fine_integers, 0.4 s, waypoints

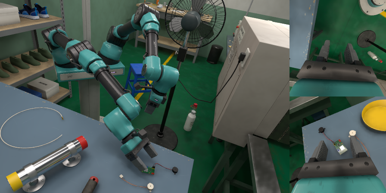R 975 -15 54, 76 41 -50, 47 -88 0, 65. L 743 113 102, -14 -21 -97, -81 59 -1, 44. Camera 1316 -299 630, -70 45 -55, 46 88 14
97536,-1484,5367,-24552,-6062,-14130,6498,74344,11265,10161,13162,-25994,1765,4363

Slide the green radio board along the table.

98394,-1276,2401,-24494,-6172,-14106,5300,74349,11271,10168,13169,-25991,1766,4363
